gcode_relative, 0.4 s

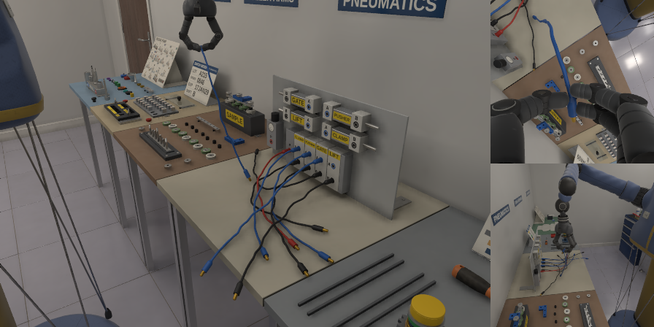R 712 15 411, -2 7 -100, -78 63 6, 4, tips 0 -16 158, 15 6 160, -15 16 161. Base. Camera 42 -1211 639, 51 74 -43, 82 -58 -3

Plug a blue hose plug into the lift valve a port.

G91 G1 X-1.4 Y-74.9 Z-34.7 A1.2 B1.5 C-12.0 S0.0
M100 (base) -0.1 0.1 0.1
